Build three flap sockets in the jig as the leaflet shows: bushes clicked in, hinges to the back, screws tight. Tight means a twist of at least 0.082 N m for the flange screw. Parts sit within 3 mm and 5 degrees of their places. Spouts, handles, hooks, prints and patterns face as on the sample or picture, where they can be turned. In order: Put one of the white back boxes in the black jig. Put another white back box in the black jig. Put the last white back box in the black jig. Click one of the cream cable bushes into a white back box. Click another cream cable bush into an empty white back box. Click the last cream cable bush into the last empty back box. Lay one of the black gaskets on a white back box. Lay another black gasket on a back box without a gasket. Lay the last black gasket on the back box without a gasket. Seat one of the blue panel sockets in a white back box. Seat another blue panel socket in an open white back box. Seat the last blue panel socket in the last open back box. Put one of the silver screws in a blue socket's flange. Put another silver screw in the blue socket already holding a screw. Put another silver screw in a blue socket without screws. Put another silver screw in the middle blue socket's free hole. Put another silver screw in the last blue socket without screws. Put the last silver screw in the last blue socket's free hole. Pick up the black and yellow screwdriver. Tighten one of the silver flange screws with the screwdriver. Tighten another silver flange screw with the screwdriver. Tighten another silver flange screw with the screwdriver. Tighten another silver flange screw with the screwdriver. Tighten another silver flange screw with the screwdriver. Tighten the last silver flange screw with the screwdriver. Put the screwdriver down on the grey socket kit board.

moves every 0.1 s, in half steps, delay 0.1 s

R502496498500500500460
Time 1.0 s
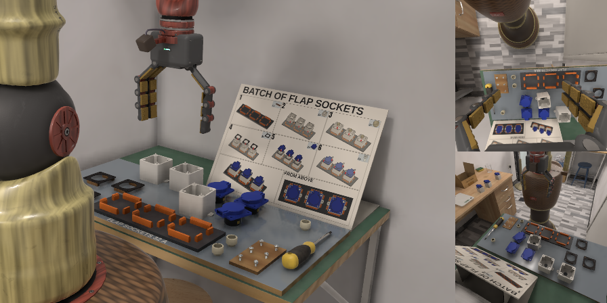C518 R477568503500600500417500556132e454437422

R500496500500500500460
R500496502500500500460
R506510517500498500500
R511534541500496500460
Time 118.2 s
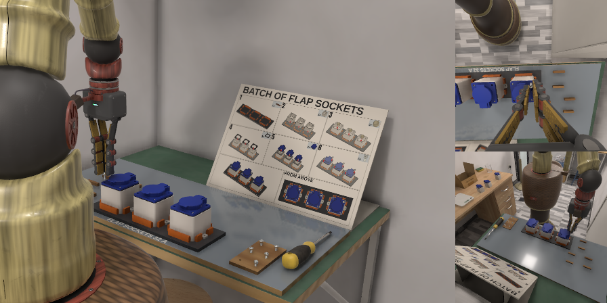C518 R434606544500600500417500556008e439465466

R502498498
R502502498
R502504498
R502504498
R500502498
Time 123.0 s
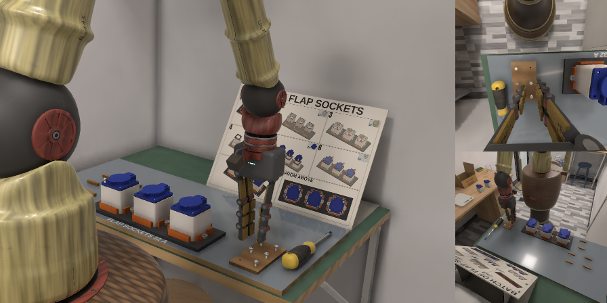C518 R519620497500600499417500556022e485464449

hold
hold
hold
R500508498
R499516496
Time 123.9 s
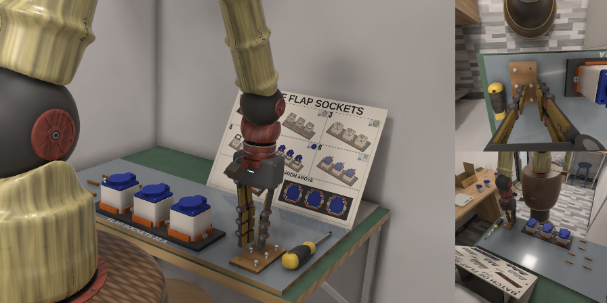C518 R519624497500600500417500556022e486466450

R500500498
hold
hold
hold
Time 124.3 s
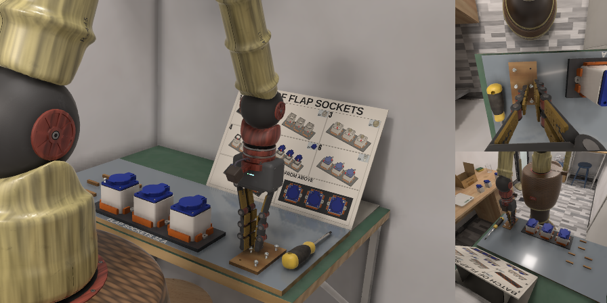C518 R519625497500600500417500556008e487467451

hold
R501496496500500500497
hold
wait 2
R500478498
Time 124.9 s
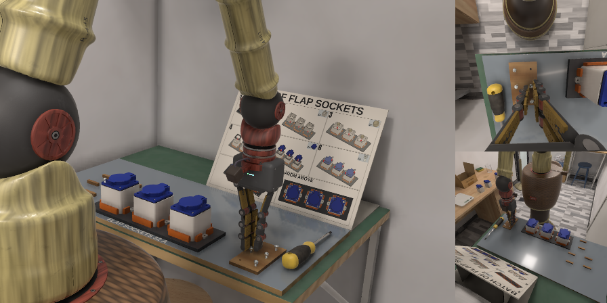C518 R519625497500600500417500556008e487467451

R500456498
R498430500
R492420502
R486420511
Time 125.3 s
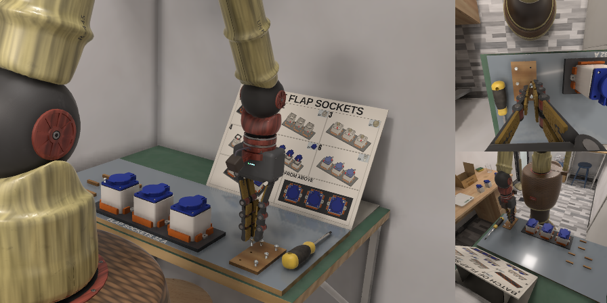C518 R519618497501600500417500556008e484462447

R477432517
R468448523
R463458526
R452472533
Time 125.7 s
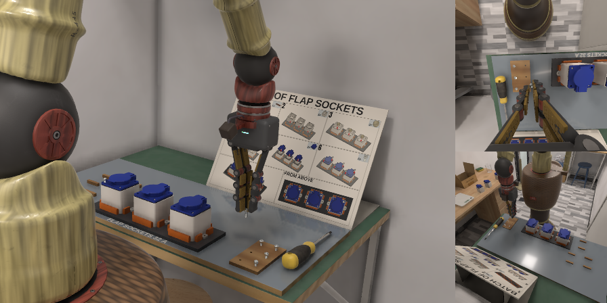C518 R514604500501600500417500556008e478455443

R443480539
R431490549
R420496558
R413500563
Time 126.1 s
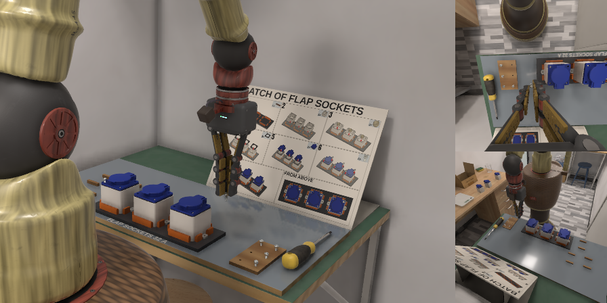C518 R503600509501600500417501556008e471453445

R410500566
R408500566
R407500564
R409500564
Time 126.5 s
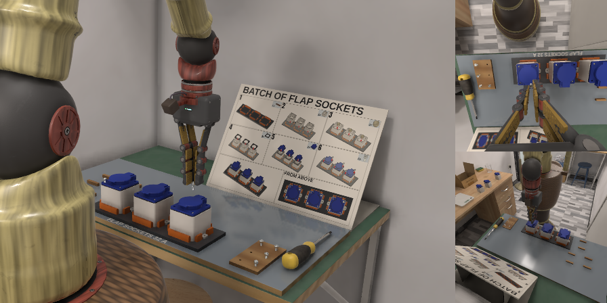C518 R484600523501600500417501556008e463456453

R410498566
R408500568
R410502566
R420508556
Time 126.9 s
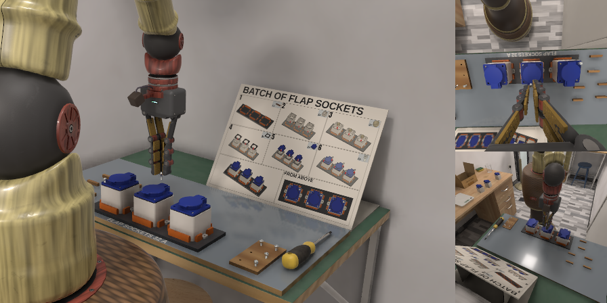C518 R465601537501600500417501556008e454460460

R434512546
R461518527
R484518512
R498512500
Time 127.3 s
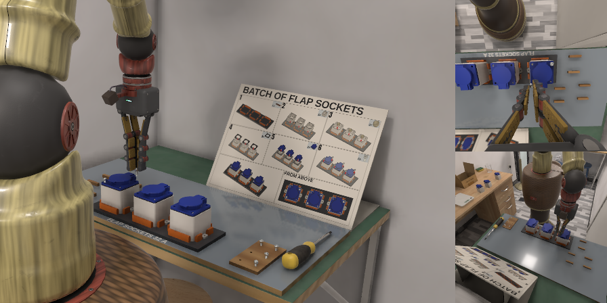C518 R452604547501600499417501556008e448466467

hold
hold
hold
hold
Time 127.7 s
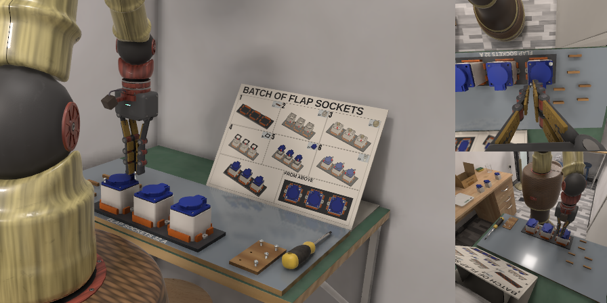C518 R451606547500600500417500556008e448467468

R501500496
R501502496
R501504496
R499504496
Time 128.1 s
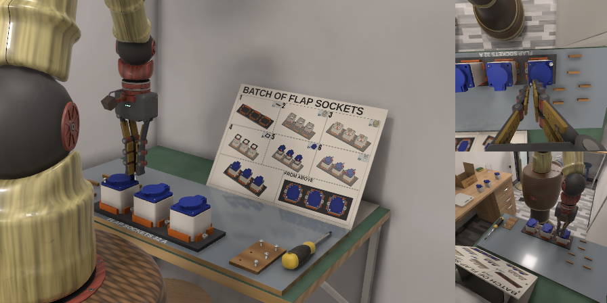C518 R451607547500600500417500556008e448467469

R499502496
R499500496
hold
R502498498
hold
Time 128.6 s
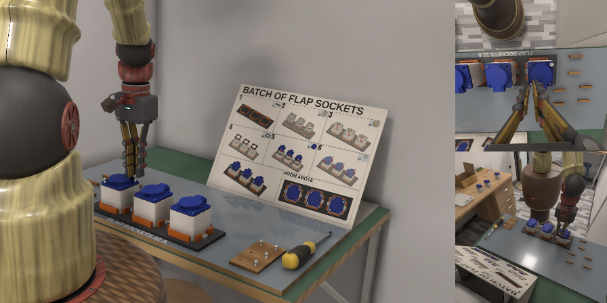C518 R451608547500600500417500556008e448468469

hold
R502498498500500500509
hold
hold
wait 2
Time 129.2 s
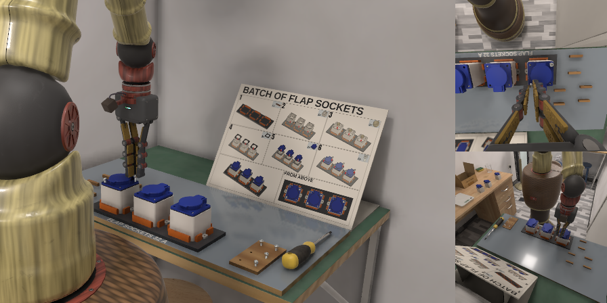C518 R451608547500600500417500556011e448468469

hold
hold
hold
R501488496
R507478492500500500505
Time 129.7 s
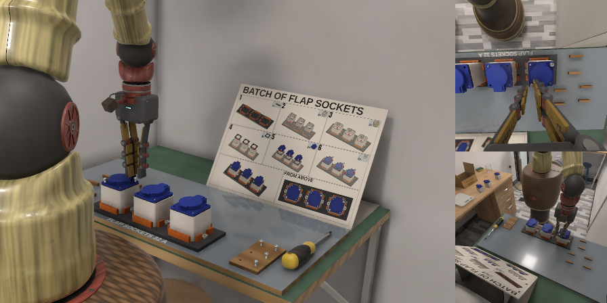C518 R451608547500600500417500556016e448468469

R529472482
R554476466
R580484453
R591490446
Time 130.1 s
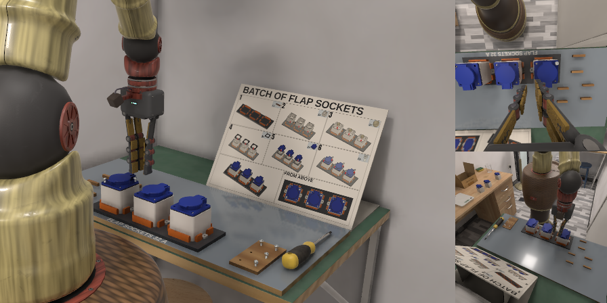C518 R457604544500600500417500555022e451464466

R594492443
R594494443
R594496444
R594496444
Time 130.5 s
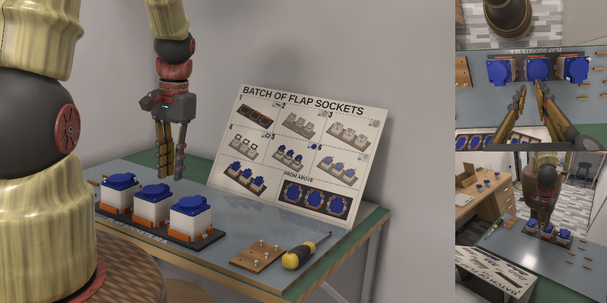C518 R475603533500600500417500556022e460460459

R594496444
R594494444
R594496444
R594496444
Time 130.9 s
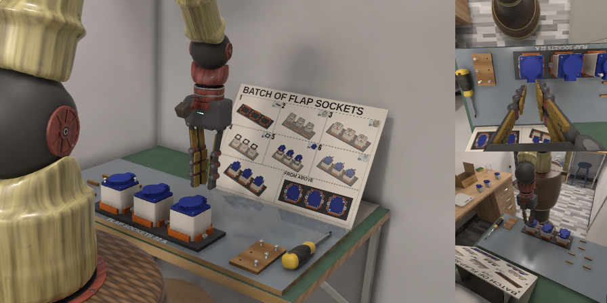C518 R495603522499600500417500556022e469458453

R585498449
R574502454
R562510463
R552518467
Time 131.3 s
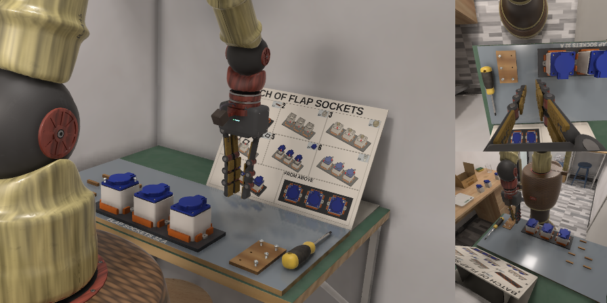C518 R512603512499600500417500555022e477458449

R545530472
R538540478
R527552482
R518554486
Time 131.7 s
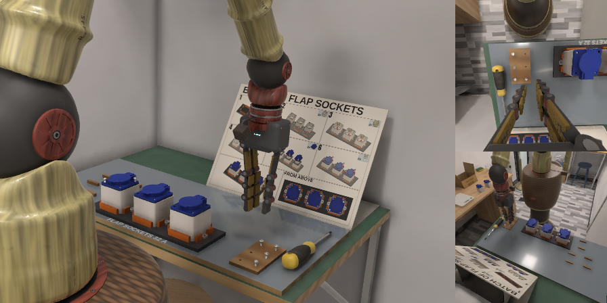C518 R522609507500600500417500555022e484461449

R508546490
R503532495
R502514498
R500502498502500500500
